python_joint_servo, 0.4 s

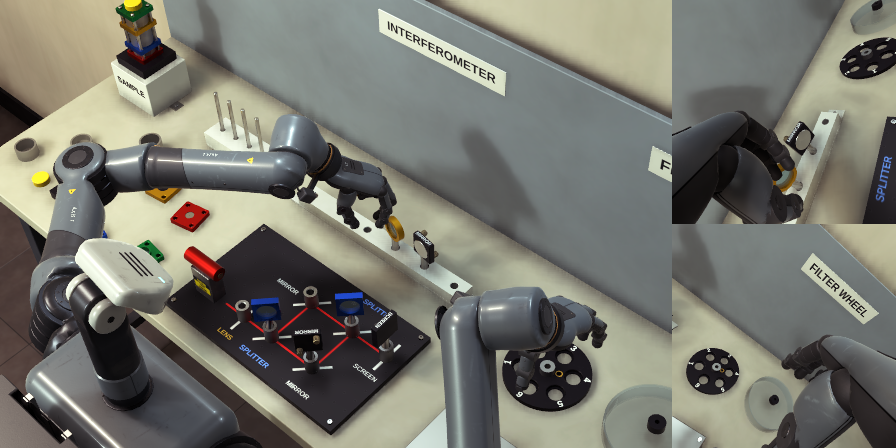R joints 19 88 23 121 88 -96 35, 479 -372 1179, 0 0 -100, 100 0 0, 96, tips 17 -13 122, 29 106 123, 6 107 125, -18 107 121. L joints 71 67 -59 111 79 -61 26, 612 106 1009, 0 -1 -100, -80 60 0, 25, tips 16 -26 123, 25 -68 125, 6 -67 125, -13 -41 67. Torso joints 589. Base. Camera -306 -864 2424, 45 52 -73, 70 -71 -8
right.servo_j([0.330, 1.539, 0.397, 2.109, 1.540, -1.668, 0.610])
right.gripper.move(0.096)
right.move_thumb(0.017, -0.013, 0.122)
right.move_index(0.029, 0.106, 0.123)
right.move_middle(0.006, 0.107, 0.125)
right.move_ring(-0.018, 0.107, 0.121)
left.servo_j([1.241, 1.168, -1.028, 1.945, 1.371, -1.056, 0.453])
left.gripper.move(0.025)
left.move_thumb(0.016, -0.026, 0.123)
left.move_index(0.025, -0.068, 0.125)
left.move_middle(0.006, -0.067, 0.125)
left.move_ring(-0.013, -0.041, 0.067)
torso.move(0.589)
base.move(0.000, 0.000, 0.000)

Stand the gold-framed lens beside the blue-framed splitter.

right.servo_j([0.327, 1.536, 0.400, 2.113, 1.539, -1.670, 0.611])
left.servo_j([1.302, 0.989, -1.151, 1.764, 1.075, -1.142, 0.883])
left.gripper.move(0.026)
left.move_thumb(0.017, -0.025, 0.124)
left.move_index(0.026, -0.068, 0.125)
left.move_middle(0.006, -0.068, 0.125)
torso.move(0.590)
